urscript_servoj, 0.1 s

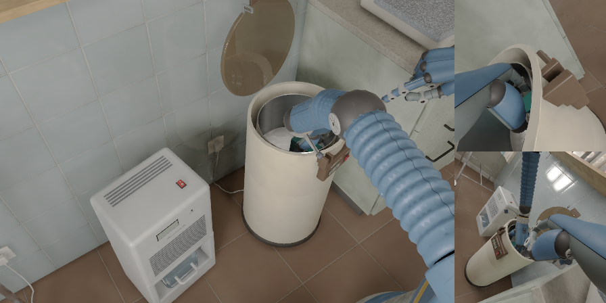R joints 152 37 -3 134 -51 18 -33, 561 -292 855, 31 0 -95, 59 78 19, 0, tips 56 124 151, 50 176 193, 9 64 103, -19 60 95. L joints 93 -17 6 55 -114 25 52, 769 -87 545, 20 4 -98, -16 99 0, 44, tips 27 -39 197, 37 -109 199, 7 -109 199, -22 -108 193. Torso joints 151. Camera 123 696 1747, 52 -34 -78, -56 -83 -1
servoj([2.6588, 0.6472, -0.0483, 2.3305, -0.8824, 0.3208, -0.5779]) # right
rq_move(255) # right
set_thumb([0.056, 0.124, 0.151]) # right
set_index([0.050, 0.176, 0.193]) # right
set_middle([0.009, 0.064, 0.103]) # right
set_ring([-0.019, 0.060, 0.095]) # right
servoj([1.6223, -0.2888, 0.1070, 0.9603, -1.9882, 0.4428, 0.9150]) # left
rq_move(182) # left
set_thumb([0.027, -0.039, 0.197]) # left
set_index([0.037, -0.109, 0.199]) # left
set_middle([0.007, -0.109, 0.199]) # left
set_ring([-0.022, -0.108, 0.193]) # left
set_torso([0.151])

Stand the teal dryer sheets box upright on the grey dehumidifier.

set_thumb([0.056, 0.123, 0.151]) # right
servoj([1.6418, -0.2894, 0.1083, 0.9761, -1.9864, 0.4457, 0.9180]) # left
rq_move(206) # left
set_thumb([0.028, -0.053, 0.195]) # left
set_index([0.037, -0.101, 0.197]) # left
set_middle([0.007, -0.105, 0.198]) # left
set_ring([-0.022, -0.106, 0.193]) # left
